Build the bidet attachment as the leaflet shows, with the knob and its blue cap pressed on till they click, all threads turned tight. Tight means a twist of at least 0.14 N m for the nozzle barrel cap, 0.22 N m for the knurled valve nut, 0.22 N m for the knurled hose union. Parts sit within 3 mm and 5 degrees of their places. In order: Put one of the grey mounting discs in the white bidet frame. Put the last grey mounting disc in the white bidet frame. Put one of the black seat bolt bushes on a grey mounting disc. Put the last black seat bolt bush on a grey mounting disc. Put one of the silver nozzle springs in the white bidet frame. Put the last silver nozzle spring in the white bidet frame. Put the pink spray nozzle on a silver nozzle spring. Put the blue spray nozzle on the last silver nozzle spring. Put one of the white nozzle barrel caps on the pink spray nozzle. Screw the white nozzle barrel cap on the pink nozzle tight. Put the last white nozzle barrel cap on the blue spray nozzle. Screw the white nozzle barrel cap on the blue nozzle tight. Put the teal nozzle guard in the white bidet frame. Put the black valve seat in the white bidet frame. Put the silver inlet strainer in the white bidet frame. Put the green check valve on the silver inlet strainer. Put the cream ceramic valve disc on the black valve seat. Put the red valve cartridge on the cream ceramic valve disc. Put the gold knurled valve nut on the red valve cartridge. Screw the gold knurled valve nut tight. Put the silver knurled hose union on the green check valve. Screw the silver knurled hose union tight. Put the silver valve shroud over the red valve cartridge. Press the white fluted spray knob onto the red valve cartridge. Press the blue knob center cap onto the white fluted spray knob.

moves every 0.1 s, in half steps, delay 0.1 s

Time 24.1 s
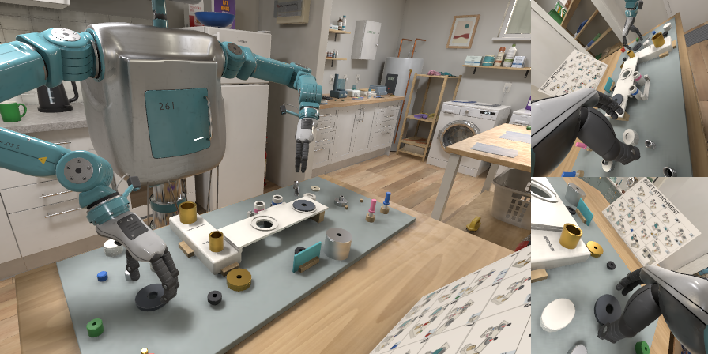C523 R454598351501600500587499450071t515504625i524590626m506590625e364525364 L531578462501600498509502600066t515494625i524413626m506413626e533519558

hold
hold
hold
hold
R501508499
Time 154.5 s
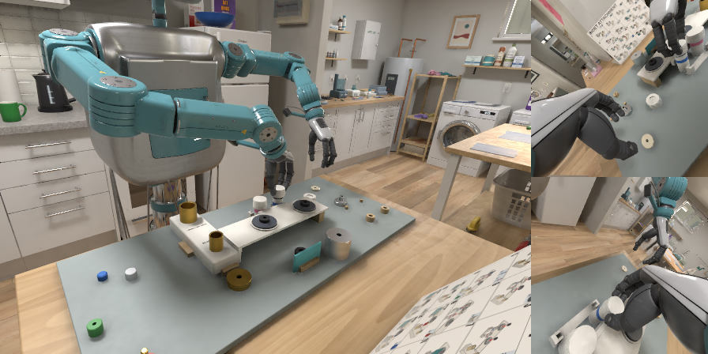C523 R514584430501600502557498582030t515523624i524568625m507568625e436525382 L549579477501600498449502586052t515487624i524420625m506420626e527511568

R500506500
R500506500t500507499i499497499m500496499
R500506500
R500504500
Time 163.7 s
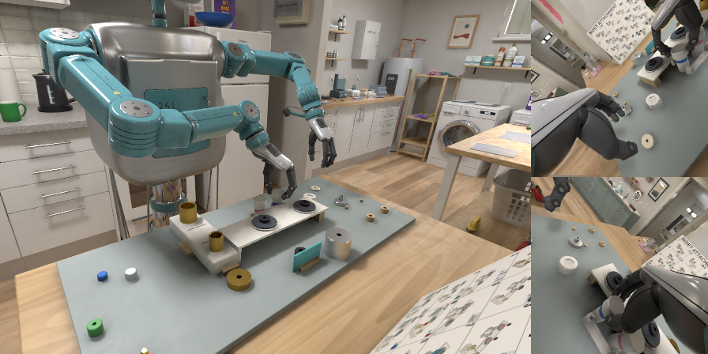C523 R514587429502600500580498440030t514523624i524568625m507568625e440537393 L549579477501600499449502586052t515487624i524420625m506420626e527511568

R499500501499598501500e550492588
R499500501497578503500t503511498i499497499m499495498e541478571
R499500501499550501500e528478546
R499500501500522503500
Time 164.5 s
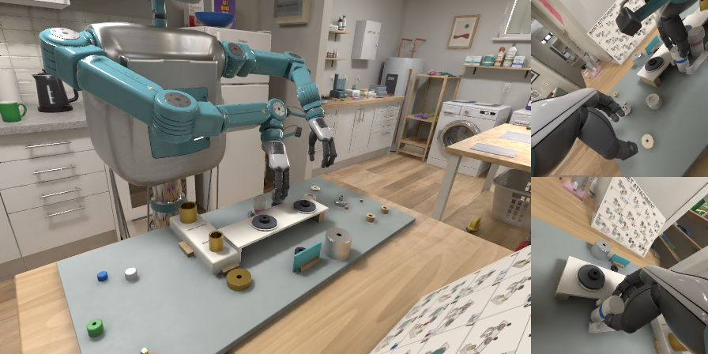C523 R514587429500600497512497401030t515523624i523569625m506568625e451535413 L549579477501600498449502586052t515487624i524420625m506420626e527511568

hold
R499500501
hold
hold
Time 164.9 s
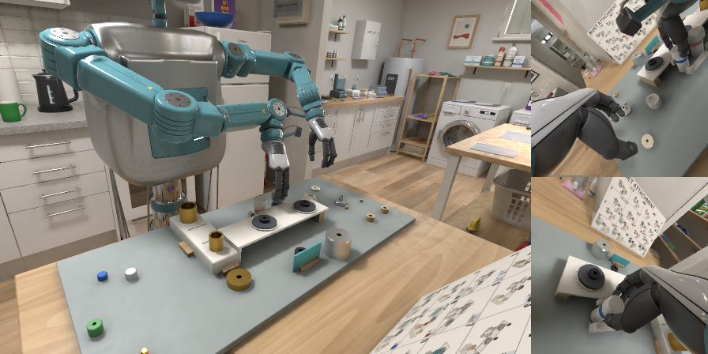C523 R514587429500600497513497401030t515523624i524569625m506568625e451535413 L549579477501600498449502586052t515487624i524420625m506420626e527511568

Rt500507499i500496500m500496499
R500500500500498500500t500502500i500499500m500499500
Rt500499500i500501500m500501500
R499500501500492500500t500499500i500501500m500501500
R499500501500474500500t500498500i500502500m500502500
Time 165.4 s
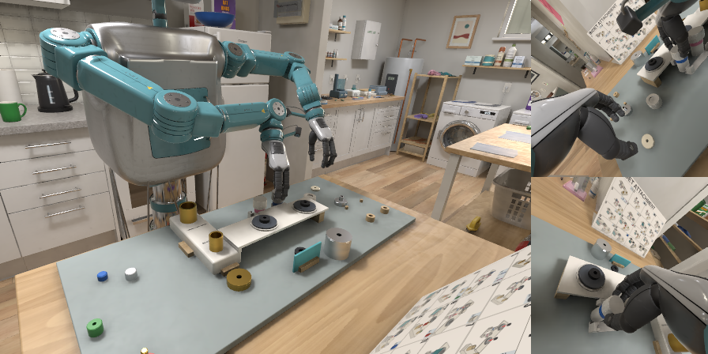C523 R514587429500600497513497401032t516523624i524570625m506569625e451535413 L549579477501600498449502586052t515487624i524420625m506420626e527511568

R500500500500452500500t500497500i500502500m500502500
R501500499500428500500t500497500i500503500m500503500e476488429
R500500500500408500500i500502500e462492415
R500500500501400501500i500501500m500503500
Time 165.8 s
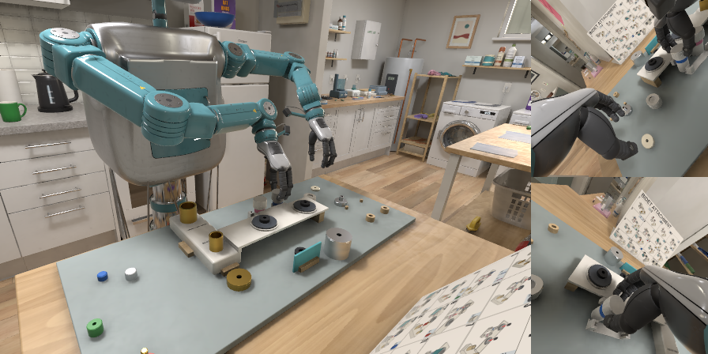C523 R514587430501600497546497411037t515520624i524573625m506572625e448534403 L549579477501600498449502586052t515487624i524420625m506420626e527511568

R500500500503400500500
R499500499501400499500
R500498497501398499500i500501500
R501500499501400501500
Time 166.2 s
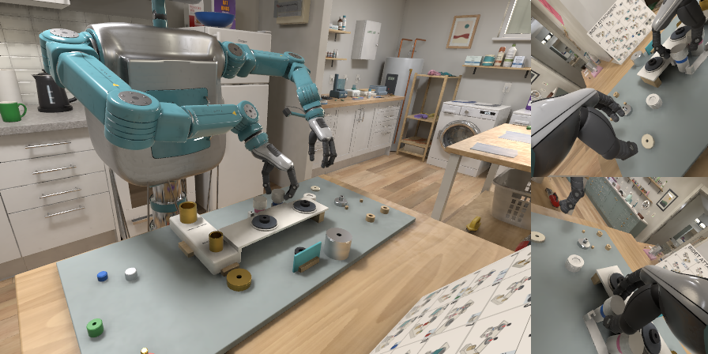C523 R513587430502600499594497467040t515519624i524574625m506575625e438532386 L549579477501600498449502586052t515487624i524420625m506420626e527511568

R501500499501404501500m501500500
R501498499503416500500e495456480
R503498497501426499500
R504498496501432499500
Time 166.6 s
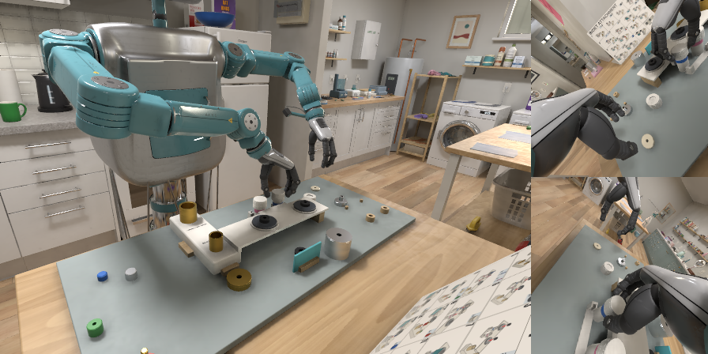C523 R513587430501600500593498536040t515519624i524575625m506575625e433524378 L549579477501600498449502586052t515487624i524420625m506420626e527511568

R503500497503434500500
R503500500500432500500
R501500501500428500500
R500500500500416500500
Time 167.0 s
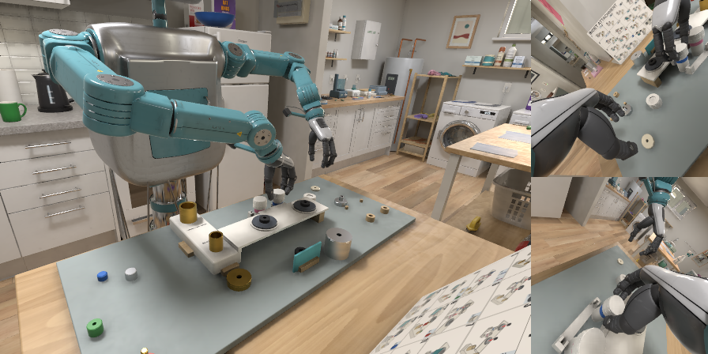C523 R514587429501600502564498577041t515519624i524575625m507575625e436525381 L549579477501600498449502586052t515487624i524420625m506420626e527511568

R500500500500408500500
R500500503500422500500
R500500503500444500500
R500500500499470499500
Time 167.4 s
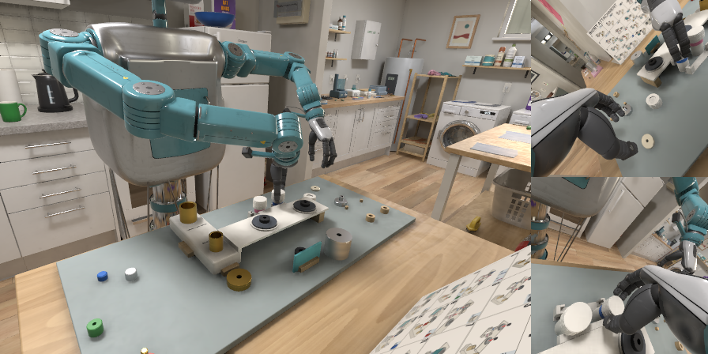C523 R514587429500600503514497599041t515519624i524575625m507575625e446528396 L549579477501600499449502586052t515487624i524420625m506420626e527511568

R500500500497490500500
hold
hold
hold
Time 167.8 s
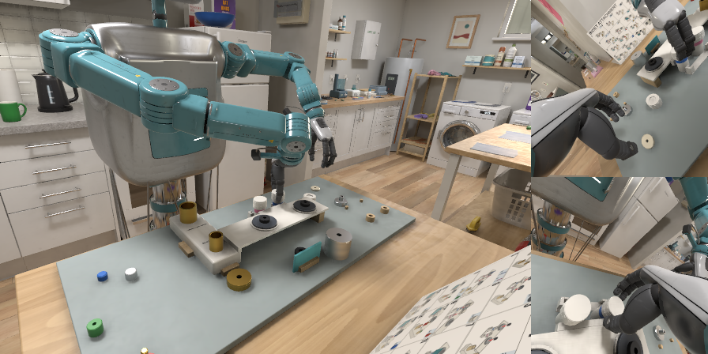C523 R514587430500600503494497600041t516519624i524575625m507575625e450527402 L549579477501600498449502586052t515487624i524420625m506420626e527511568

hold
Rt500505500i500495500m500495500
hold
Ri500495500m500495500
Rt499499500i500495500m500494500
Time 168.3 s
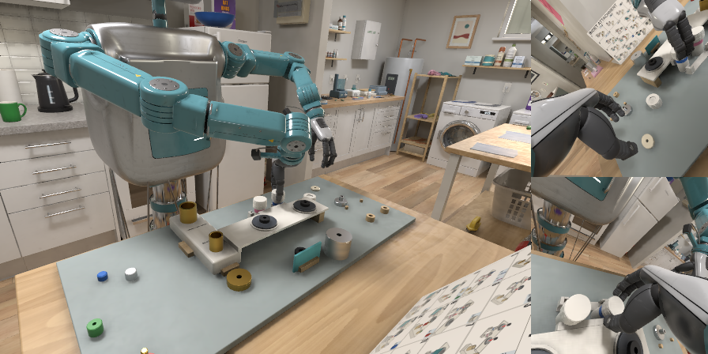C523 R514587430500600502495498600035t516521625i524571625m507571626e450527402 L549579477501600498449502586052t515487624i524420625m506420626e527511568

Ri500495500m500495500
Ri500495500m500499500
Rt500505499i500500499m500499499
Rt501510498i500499499m499498498
